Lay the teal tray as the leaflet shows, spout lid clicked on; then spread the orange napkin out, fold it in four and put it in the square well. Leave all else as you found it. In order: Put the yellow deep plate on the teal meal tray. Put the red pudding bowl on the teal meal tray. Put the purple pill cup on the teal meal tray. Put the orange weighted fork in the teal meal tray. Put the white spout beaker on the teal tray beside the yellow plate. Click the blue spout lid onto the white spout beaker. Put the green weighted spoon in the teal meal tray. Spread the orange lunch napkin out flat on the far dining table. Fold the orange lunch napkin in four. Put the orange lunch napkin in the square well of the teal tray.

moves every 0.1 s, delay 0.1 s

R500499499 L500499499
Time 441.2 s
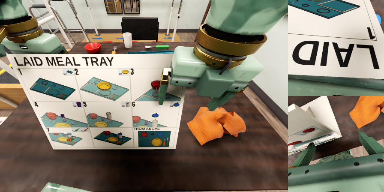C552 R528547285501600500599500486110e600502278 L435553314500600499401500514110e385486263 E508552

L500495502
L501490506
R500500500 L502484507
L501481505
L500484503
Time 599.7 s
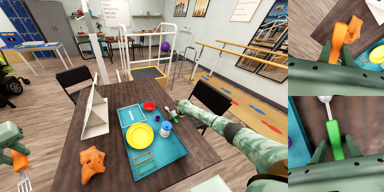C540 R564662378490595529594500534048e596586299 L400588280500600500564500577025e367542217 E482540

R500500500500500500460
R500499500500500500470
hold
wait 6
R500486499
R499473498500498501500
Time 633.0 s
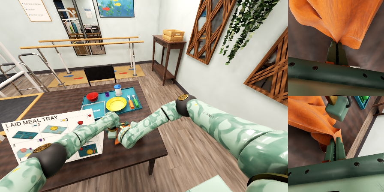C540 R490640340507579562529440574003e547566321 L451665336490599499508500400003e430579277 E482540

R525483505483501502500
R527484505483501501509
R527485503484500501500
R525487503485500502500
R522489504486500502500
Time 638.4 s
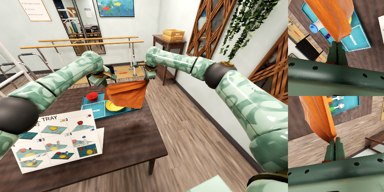C540 R506582399485588544476453585002e569536327 L442583381490588546448534422002e424541287 E482540

hold
hold
hold
hold
hold
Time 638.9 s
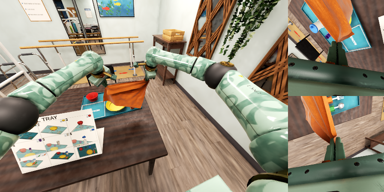C540 R506582399485588544476453585002e569536327 L442583381490588546448534422002e424541287 E482540

hold
hold
hold
hold
hold
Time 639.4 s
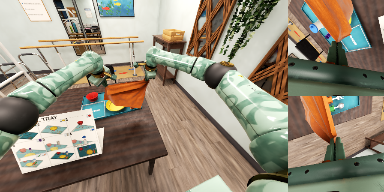C540 R506582399485588544476453585002e569536327 L442583381490588546448534422002e424541287 E482540

hold
hold
hold
hold
hold
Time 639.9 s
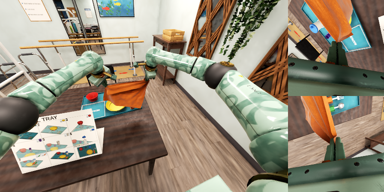C540 R506582399485588544476453585002e569536327 L442583381490588546448534422002e424541287 E482540

R508502501 L492500496
R510509493499500496500 L495506488498499502500
R512517484498498495500 L497514479496499502500
R514523477496497495500 L500520472494499501500
R515526474495496494500 L501523468493500500500
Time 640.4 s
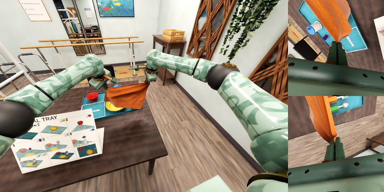C540 R508587393485590540471457585002e574538326 L444588374490590542448532420002e419544285 E482540

R515527473495495494500 L501523468493500500500e480509491
R515528472495495494500 L501523467493500501500
R515528472496495494500 L502524467493499501500
R516528472496495493500 L502525467493499500500
R515528472495495493500 L502524468493500500500
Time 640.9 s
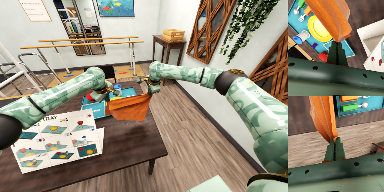C540 R512600379487594532460465585002e580542324 L448599360492594534449525418002e412549282 E482540

R515528472495495493500 L502525467493500501500
R515530471496493492500 L502526466493500501500
R516530470497490492500e510507496 L503528465494500501500
R516533468497486492500 L504532464494500500500
R516534467496484492500 L504535463494500501500
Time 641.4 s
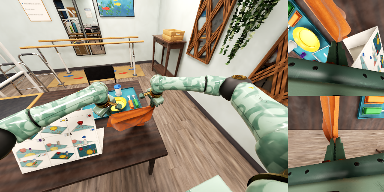C540 R516614364491597523445476580002e586546322 L453613343495597524449518416002e406556277 E482540

R516536466496483492500 L504536463494500501500
R516535467497483493500 L504536463494500501500
R516535466497482493500 L504535462494500500500
R516535466497482493500 L504535462494500501500
R516536466497482494500 L504536463494500501500
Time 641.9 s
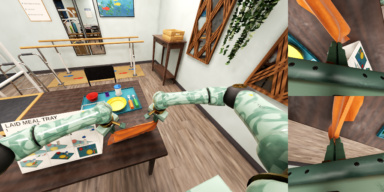C540 R522633344494599513419488557002e591555318 L458633323498599514450511414002e403567271 E482540

R516536467496482494500 L505537463495500501500
R516536466496482494500 L505537462495500501500
R516535466496482494500 L504536462494500501500
R516535465497481495500 L504536462494501500500
R516534466497481496500 L505536463494501500500
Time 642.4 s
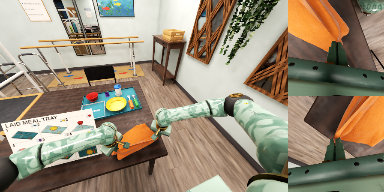C540 R527650326497600504404496529002e593564315 L464651305501600505450505413002e404578264 E482540

R514530471497484496500 L503532467495501501500
R513524477497487496500 L501525474496500502500
R510515487499492497500 L497515483
R508507496 L495506492
hold
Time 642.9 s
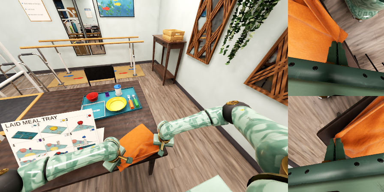C540 R529660316497600500401498512002e593569312 L467661294502600501450501413002e406584260 E482540

hold
hold
L494500498499501502531
L494498498499501502538
L498488499
L499480501
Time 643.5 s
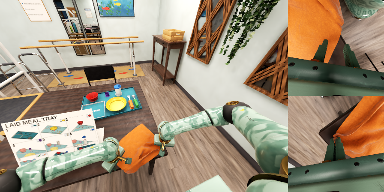C540 R531660316500600500401500511002e594569312 L465660294500600500450500414040e405583260 E482540

L500473505500503501500
L502472511500507501500
L504479524501518501500
L505489535501527501500
L506496541501532501500
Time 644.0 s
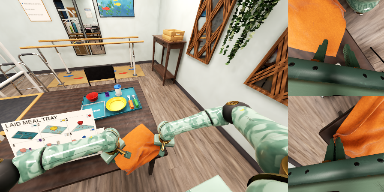C540 R531661316500600500401500511002e593569312 L466650301499600501435500424040e405578265 E482540

L506498543501533501500
L506498544502534501500
L506498544502533501500
L506498544502533501500
L507499542503532500500
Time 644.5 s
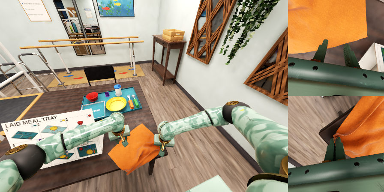C540 R531661316500600500401500511002e593569312 L470649326499600504402499479040e420575276 E482540

L506499538503529500500
L505499531502524500500
L503499518502514500500
hold
L499500500501501500500
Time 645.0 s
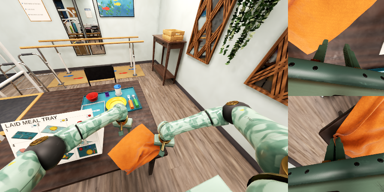C540 R531661316500600500401500511002e593569312 L472648339501600507401500513040e430574279 E482540

hold
L500500500
hold
hold
R499499499
R498499498 B501498501
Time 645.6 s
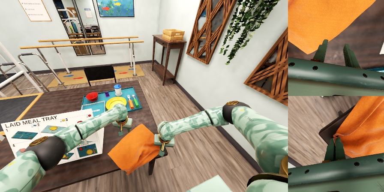C540 R531661316500600500401500511002e593569312 L472648339501600507401500513040e430574279 E482540

R497500497 B501496501
R497500497 B501495501
R497500496 B502494501
R495499495 B502493502
R493500494e493499504 B503492502
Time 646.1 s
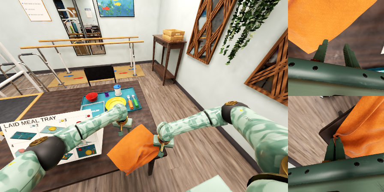C540 R529660315500600500401500511002e592569313 L472648339501600507401500513040e430574280 E482540

R493500493e492500504 B503490502
R492499493500501500500e493502502 B503489502
R492499492 B503488503
R491499491 B504487503
R490500491 B505486503
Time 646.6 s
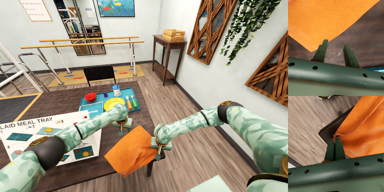C540 R525660311500600500401500512002e589571315 L472648339501600507401500513040e430574280 E482540

R490501491499501500500 B505486503
R489500490 B505485504
R489499490 B504484504
R488499490 B505484504
R489500490500501500500 B505484504
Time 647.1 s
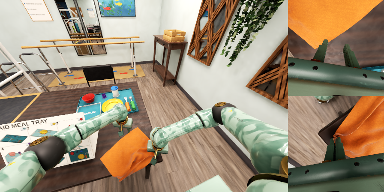C540 R520660306500600500401500513002e584573315 L472649339501600507401500513040e431574280 E482540

R488500490 B505484504
R487500489 B505483504
R488499488 B505483504
R488500489500501500500 B505483504
R488500490 B505483504
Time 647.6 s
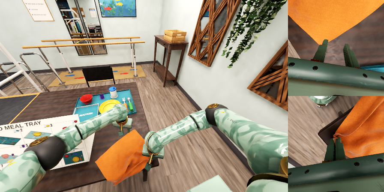C540 R513661301500600500401500514002e578576315 L472649339501600507401500513040e430574280 E482540

R488500490500501500500 B505484504
R489499490 B505484504
R489499491 B505485503
R489499491500501500500 B505485503
R490500492 B504486503
